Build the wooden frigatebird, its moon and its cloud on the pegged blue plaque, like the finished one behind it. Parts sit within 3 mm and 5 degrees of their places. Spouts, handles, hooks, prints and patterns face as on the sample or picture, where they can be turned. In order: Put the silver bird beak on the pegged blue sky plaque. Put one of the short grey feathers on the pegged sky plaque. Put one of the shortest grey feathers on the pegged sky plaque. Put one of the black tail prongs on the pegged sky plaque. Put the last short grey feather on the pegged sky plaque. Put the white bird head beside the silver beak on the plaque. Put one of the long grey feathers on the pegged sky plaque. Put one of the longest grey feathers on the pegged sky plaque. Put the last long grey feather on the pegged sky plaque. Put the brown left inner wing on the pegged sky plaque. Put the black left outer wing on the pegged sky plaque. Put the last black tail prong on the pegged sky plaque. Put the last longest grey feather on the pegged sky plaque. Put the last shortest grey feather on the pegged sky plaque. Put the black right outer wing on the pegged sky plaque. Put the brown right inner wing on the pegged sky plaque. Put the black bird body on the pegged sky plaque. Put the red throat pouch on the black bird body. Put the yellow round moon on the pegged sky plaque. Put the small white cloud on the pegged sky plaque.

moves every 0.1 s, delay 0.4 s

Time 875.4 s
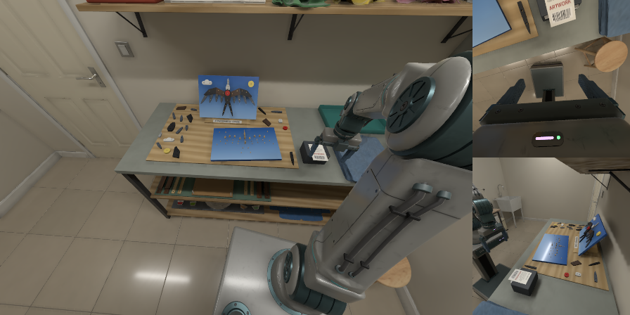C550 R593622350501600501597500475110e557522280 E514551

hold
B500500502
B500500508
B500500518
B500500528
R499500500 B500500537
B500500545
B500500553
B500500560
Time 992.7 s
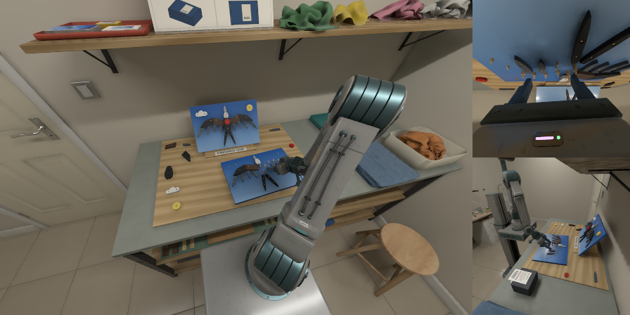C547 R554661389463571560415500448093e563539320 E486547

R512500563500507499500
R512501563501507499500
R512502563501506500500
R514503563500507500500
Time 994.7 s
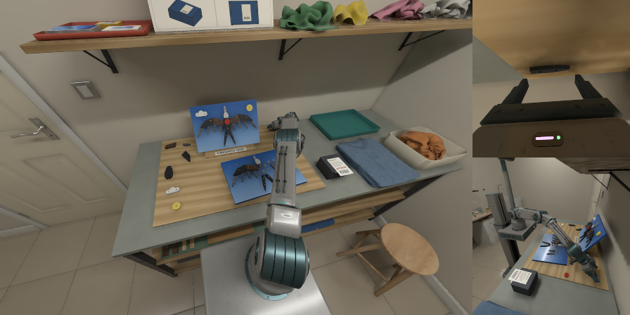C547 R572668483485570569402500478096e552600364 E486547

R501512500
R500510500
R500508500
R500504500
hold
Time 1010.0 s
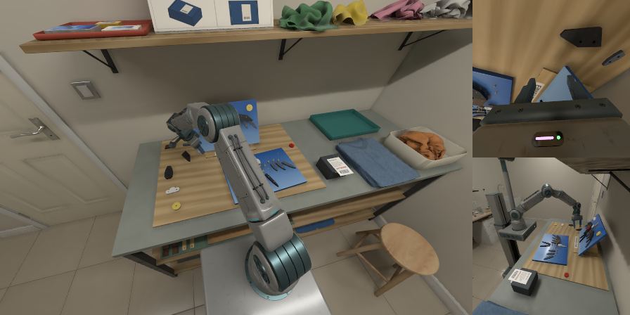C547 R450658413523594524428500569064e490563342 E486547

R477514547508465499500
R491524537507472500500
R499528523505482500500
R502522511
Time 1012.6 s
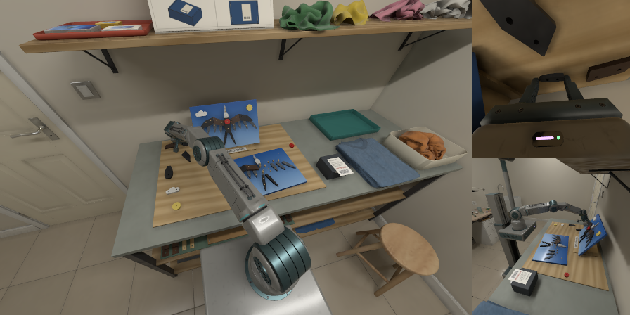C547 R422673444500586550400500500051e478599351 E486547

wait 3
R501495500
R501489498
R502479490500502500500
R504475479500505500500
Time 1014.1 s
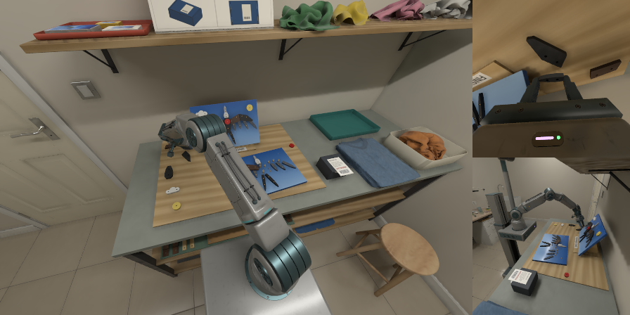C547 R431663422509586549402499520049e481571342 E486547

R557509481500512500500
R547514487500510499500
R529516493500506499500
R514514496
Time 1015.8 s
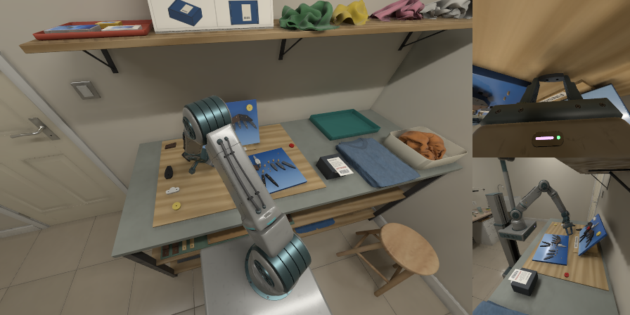C547 R469674401525586544414500550049e485553330 E486547

hold
R500500501
R500497500
R500492500
R500486499498505501500
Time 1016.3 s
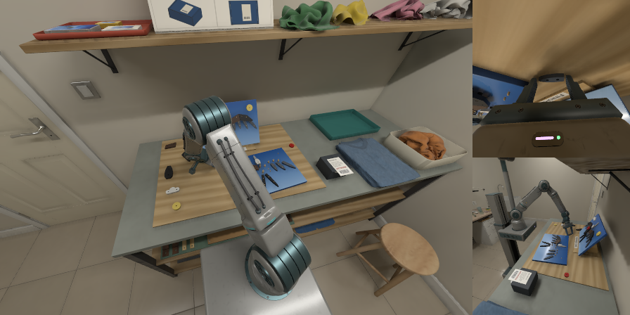C547 R470674401525586544414500550059e485553330 E486547

R500483500496512502500
R499484500494522505500
R499487499492532508500
R499491498491540510473
R499495499492543512500
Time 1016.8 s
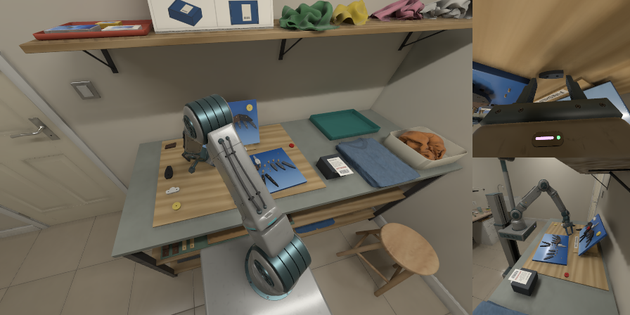C547 R470671401526587543415500552059e487552330 E486547

R498498498494543513500
R498499498496542514500
R498501498498542514500
R499503500500543514500
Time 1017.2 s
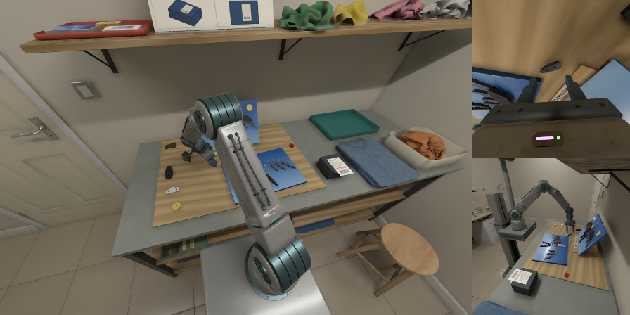C547 R469665401530593522442499581044e492553335 E486547

R499506500501540513500
R499508500503534511500
R499509499503525508500
R499509499502516505500
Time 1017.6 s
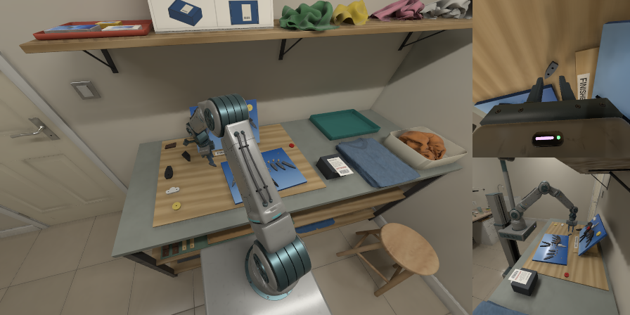C547 R468665400518598501497499600032e497555340 E486547

R500507500501508503500
hold
hold
hold
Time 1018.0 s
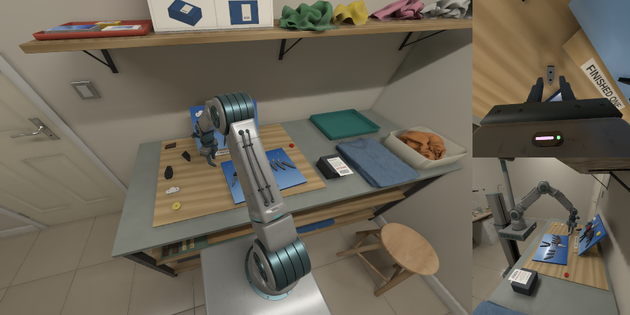C547 R468668400503600499544500590032e500554340 E486547

hold
hold
R500504500
R501508499
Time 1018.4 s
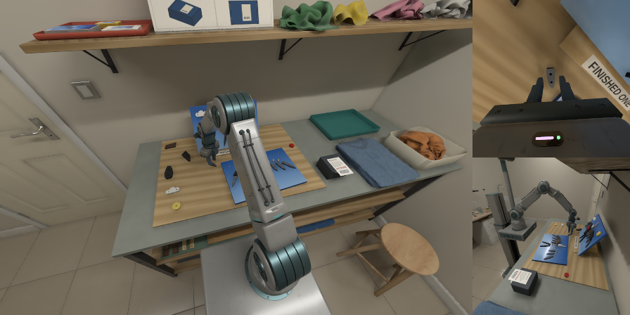C547 R468670400500600500551500586032e501554341 E486547

R501511499
R500511499
R500508500
R500504500
hold
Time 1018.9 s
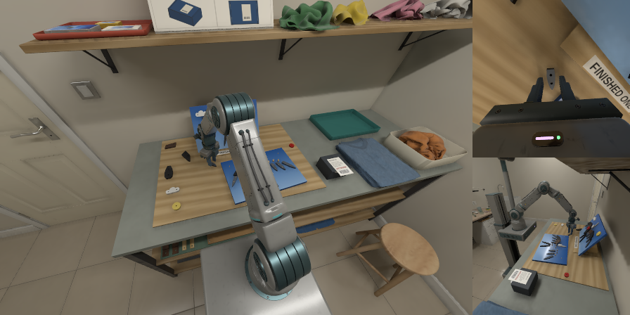C547 R468672400500600500550500586032e500555341 E486547

R500500500500500500468
hold
hold
hold
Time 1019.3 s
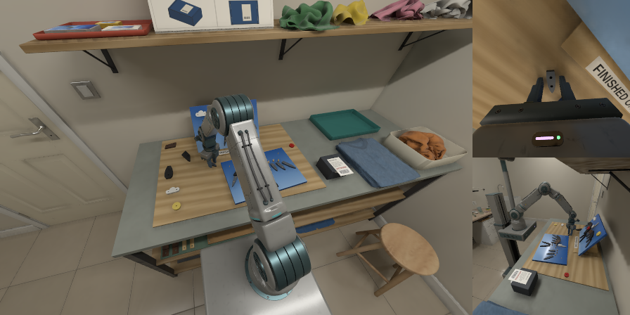C547 R468674400500600500550500586032e500557342 E486547

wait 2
R500496500
R502490500500501500500
R511479498500503500500
R524471496500506500500
R542470493500509500500
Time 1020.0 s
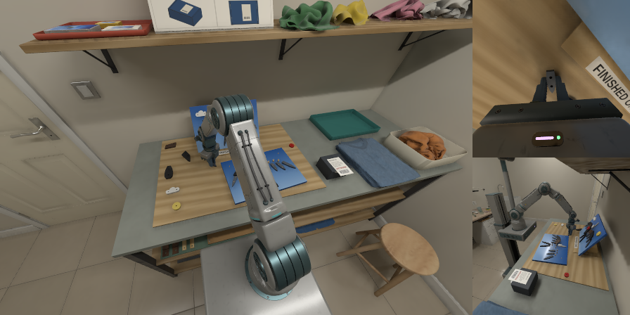C547 R468674400500600500550500586017e500557342 E486547

R556473491500512500500
R564479489500514500500
R567483489500515500500
R568488489499516500500
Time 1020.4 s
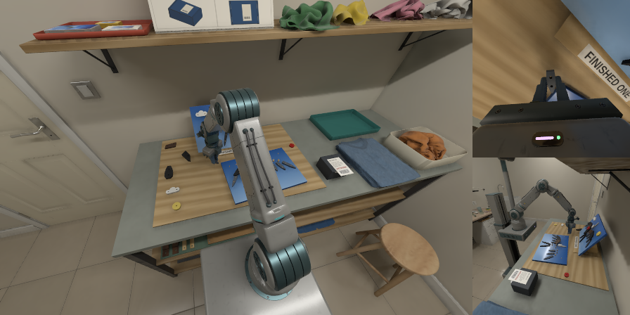C547 R474666399500600500555500583017e503552339 E486547

R568491489499516500500
R568495489500515499500
R567499489500515499500
R567504489500515500500
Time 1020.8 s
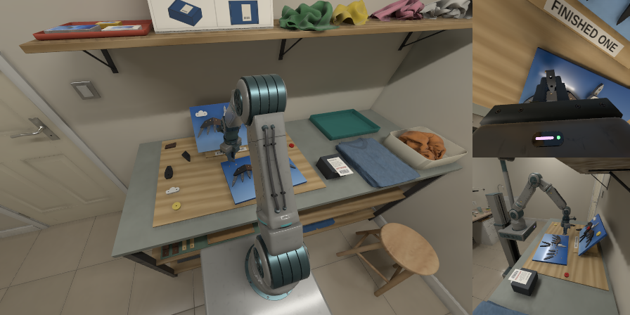C547 R500658394500600501570500571017e515541332 E486547

R565510490500515500500
R556519491500513500500
R543525494500510500500
R525524496500506500500
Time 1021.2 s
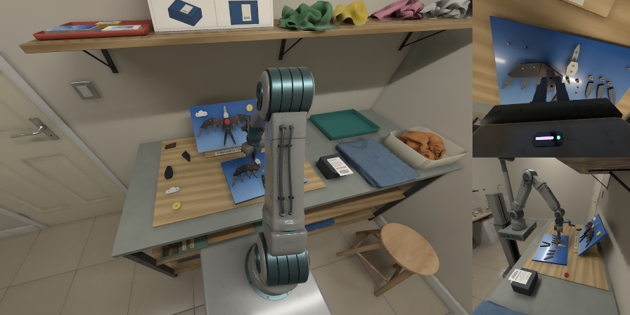C547 R527656390500600500584500555017e526536327 E486547

R511517498
R502508499
R500503500
hold
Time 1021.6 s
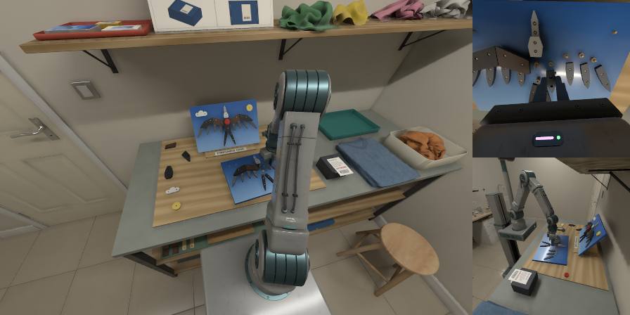C547 R547664387499600500592500540017e536538329 E486547

hold
hold
R500502500
R500504500500501500500
R500505500
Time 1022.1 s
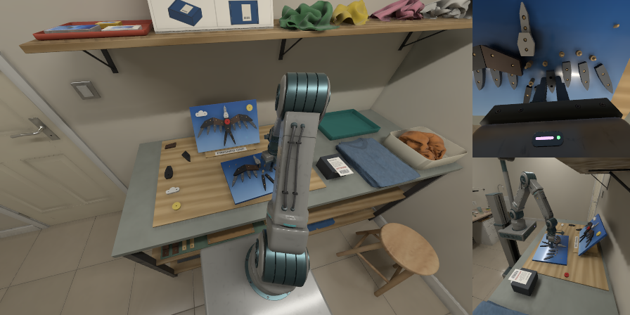C547 R549667386500600501592500539017e537540332 E486547

R500506500
R501508500
R500510501
R500508501
R500505501
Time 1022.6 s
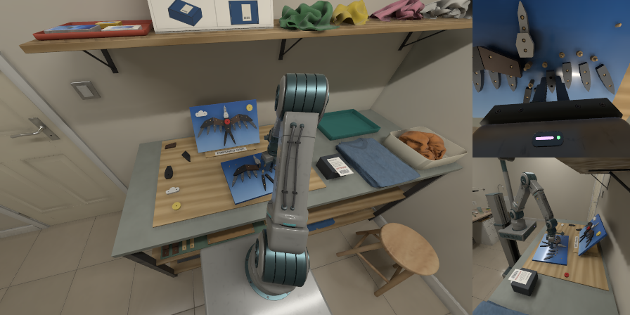C547 R549669386500600500592500539017e537541333 E486547

R500504501
R500502501
hold
hold
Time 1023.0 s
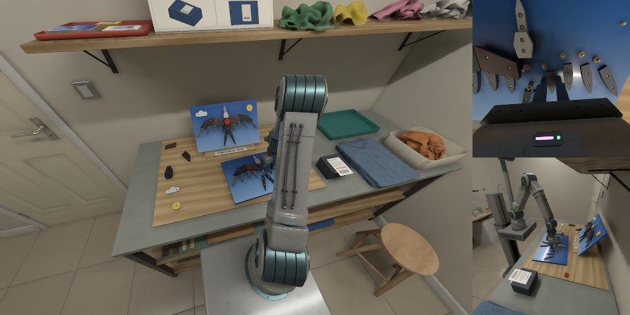C547 R549671386500600501592500539017e538542334 E486547

R500502501499500500510
R501502501500500500506
hold
hold
R499499500
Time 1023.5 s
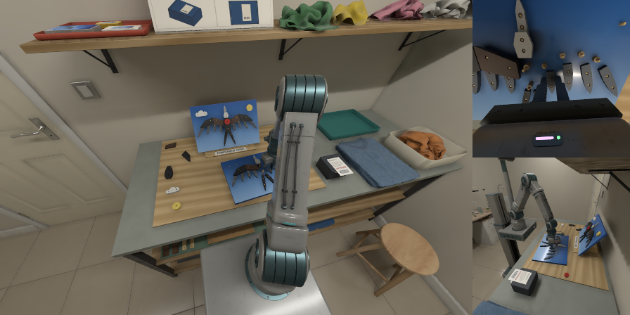C547 R549670386500600501592500539017e538542334 E486547

R499494500
R499486499
R498474499
R495463501500499500528
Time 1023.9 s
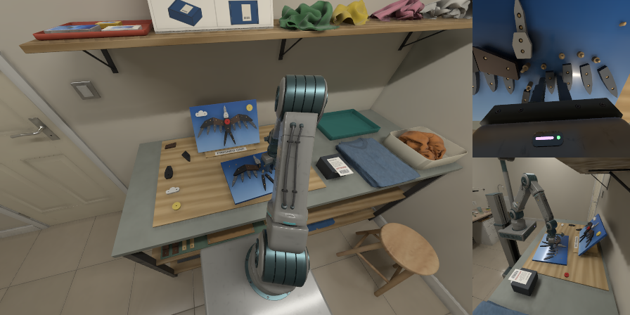C547 R549671386500600501592500539023e538542334 E486547

R485453504
R474449506500498500500
R459455508500497500500
R448466511500496500500
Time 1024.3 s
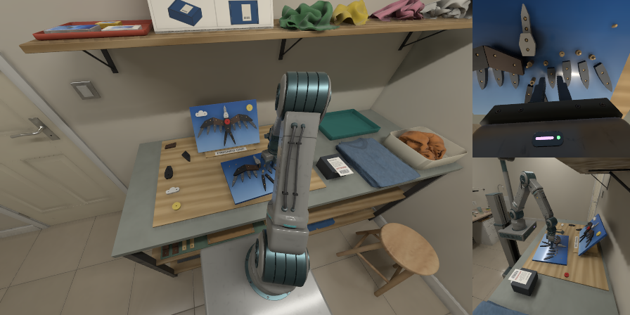C547 R548664386500600501592500539023e537539331 E486547

R440481513499495500500
R437491514499495500500
R436499514500495500500
R436503514500495500500e472511513
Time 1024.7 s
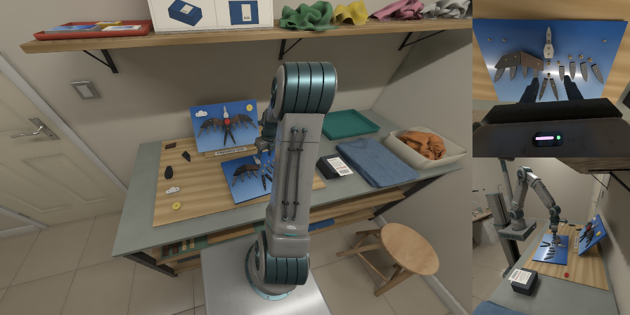C547 R536645389500600501591500542051e532532321 E486547

R436506515500495500500
R436509516500495500500
R438511516500495500500
R438512515500495500500
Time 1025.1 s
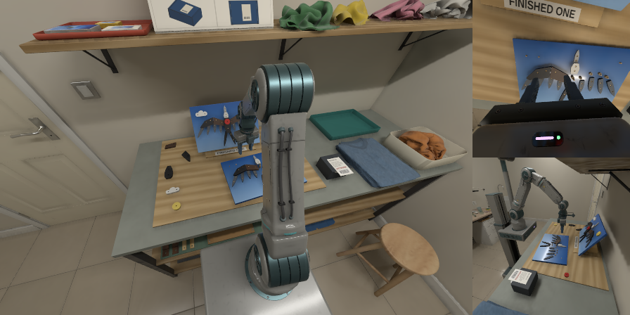C547 R511642394500600501588500548051e523533322 E486547

R437512516500495500500
R437512516501494501500
R438513517501494501500
R439514517500494500500
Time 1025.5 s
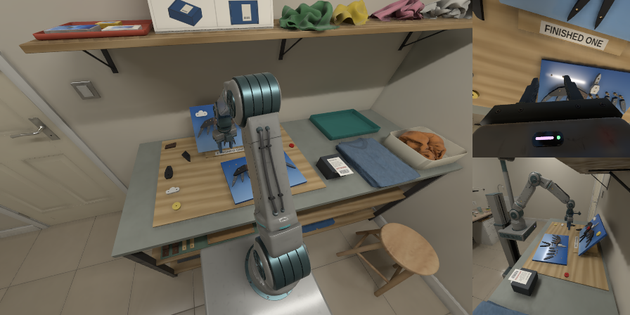C547 R486645401500600500584500554051e511540329 E486547

R439516518500494500500
R439518518500494500500
R441521518501494501500
R445526517501495501500
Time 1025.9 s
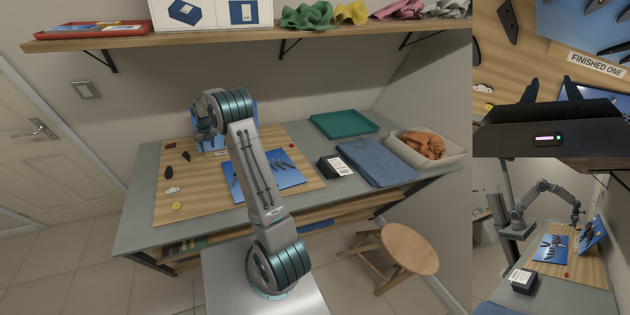C547 R461650407500600500580500560051e499551336 E486547

R456531514500496501500
R468533510500497500500
R483526506
R493517503
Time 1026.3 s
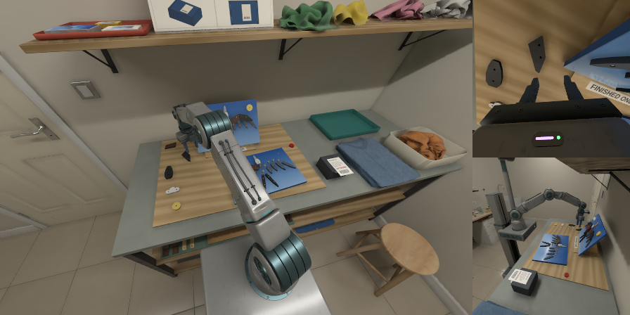C547 R437658414500600500575500567051e485570344 E486547

R499507502
hold
hold
hold
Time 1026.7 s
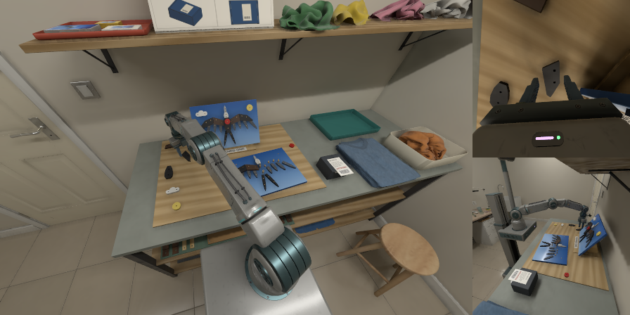C547 R426670418501600500572500569051e477593348 E486547

hold
hold
R501506500500499500500
R501511500
R501511500
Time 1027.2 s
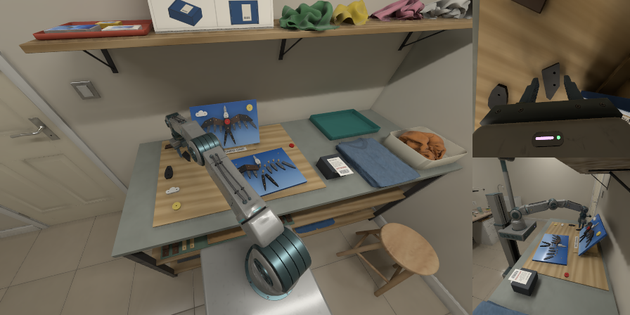C547 R425671418500600500572500569051e476594348 E486547

R500506500
hold
hold
R500500500500500500471
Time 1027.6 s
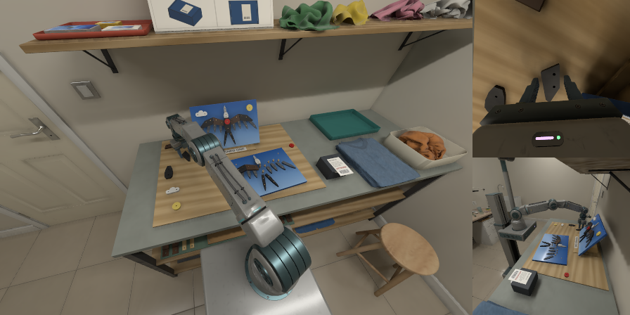C547 R426674418500600500572500570051e476595349 E486547

hold
hold
hold
hold
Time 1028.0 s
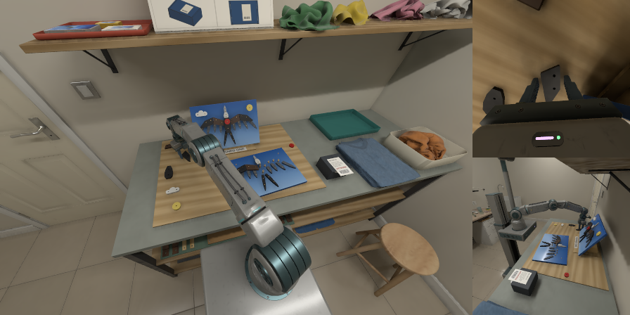C547 R426675418500600500572500570051e476596349 E486547

hold
R500495500
R501488500
R502475499
R505464498
R515459496500498500500
R529462493500496500500
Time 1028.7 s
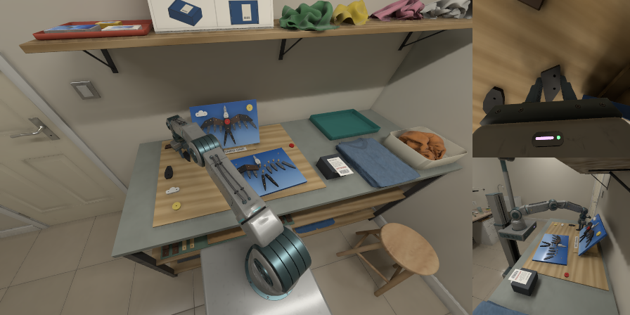C547 R426674418500600500572500570035e476596349 E486547

R547474490500493500500
R558485489500491500500
R565495489499490500500
R566498490499489500500
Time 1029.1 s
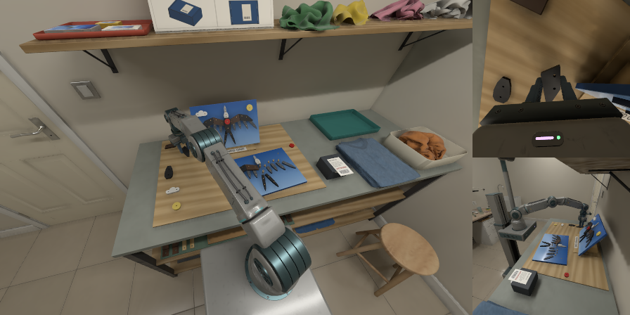C547 R428662417500600500571500570035e478586347 E486547

R566500490499488500500
R566500491500488500500
R566500492500488500500
R566500493500487500500
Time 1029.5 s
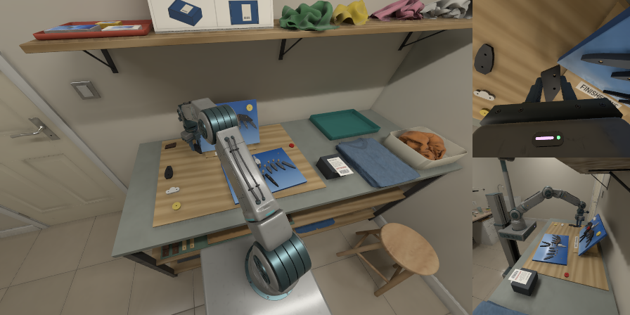C547 R449655414500600501563500578035e492563343 E486547

R566500493500487500500
R566500493500487500500
R566500494500487500500
R566501494499487499500
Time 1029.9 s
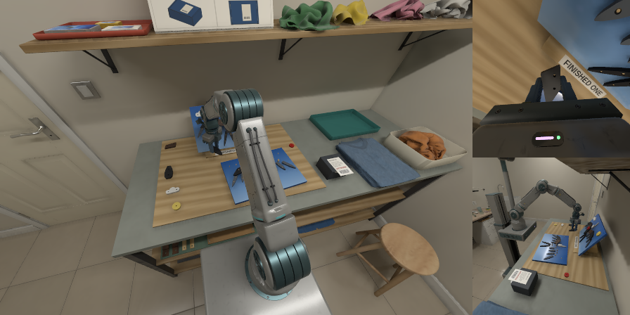C547 R475655410500600500549500587035e507551340 E486547

R566502494499487499500
R565502494500487500500
R565503494500487500500
R566505494500487500500
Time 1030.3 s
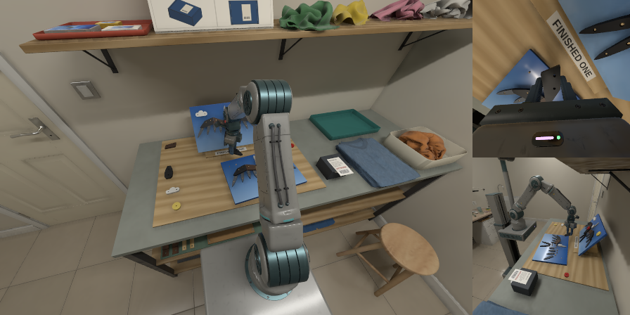C547 R502655407499600501532500595035e522545338 E486547

R565507495500487500500
R563510494500488500500
R556513495500489500500
R545517496500491500500
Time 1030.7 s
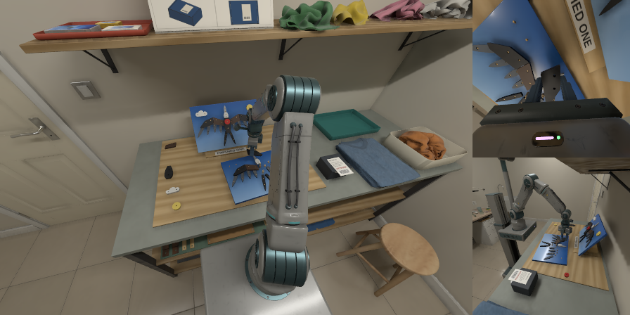C547 R528656404500600500515500599035e536543335 E486547

R528516498500494500500
R513513499
R503507500
hold
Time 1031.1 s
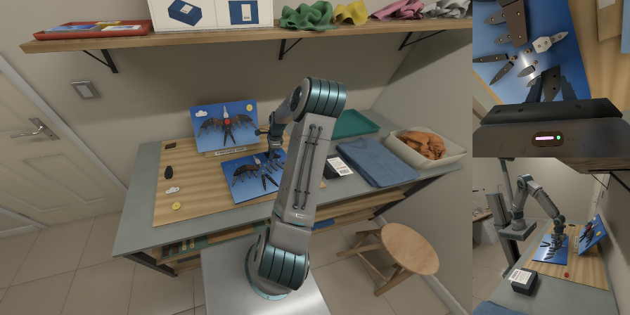C547 R550659402500600500500500600035e550545334 E486547

hold
hold
hold
R500501500500499500500
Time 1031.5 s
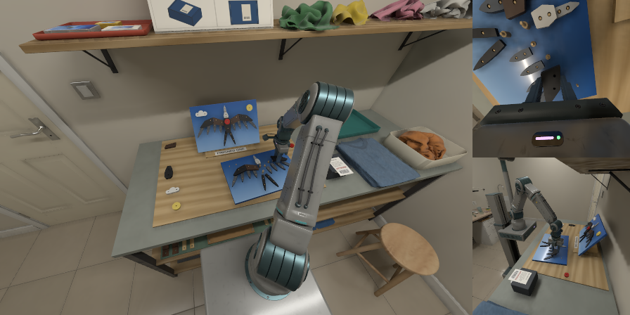C547 R561665401500600500492500600035e555548336 E486547

R500503500
R500505500
R499507500
R499508500
R500509500
R500508500
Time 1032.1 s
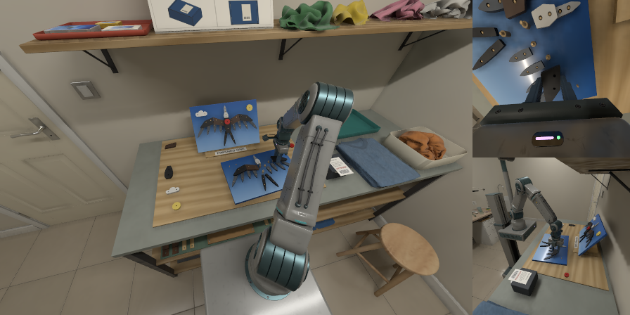C547 R561665402500600500492500600035e555548336 E486547

R500506500
R500503500
R500501500
hold
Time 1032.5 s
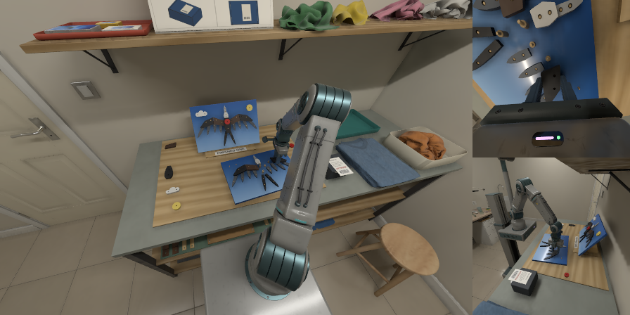C547 R561668402500600500492500600035e555549338 E486547

hold
R500501500500500500510
R500501500500500500506
hold
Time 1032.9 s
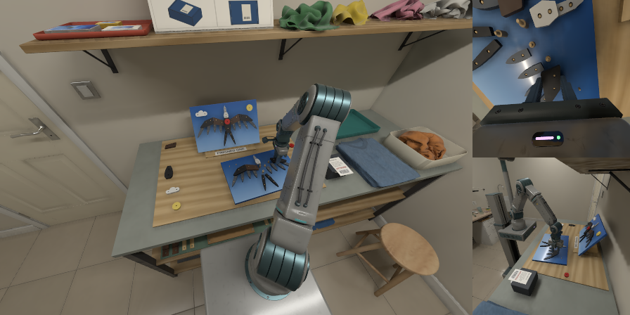C547 R560668401500600500492500600035e555549338 E486547

hold
R500496500
R500491500
R495483499501498499500
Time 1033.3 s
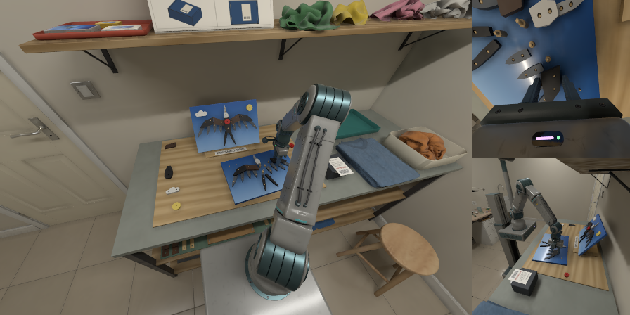C547 R560669401500600500492500600041e555549338 E486547

R486475499501496498500
R470473499501492496537
R453476499501487493500
R441484499501484491500
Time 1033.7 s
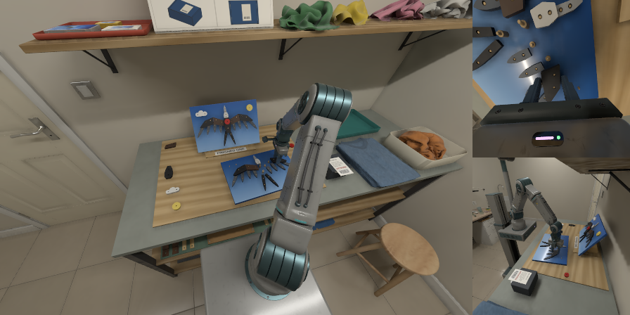C547 R560666401500600500491500600041e555549337 E486547

R436489501502482490500
R436494502503482490500
R436496503504482491500
R435498504505483491500
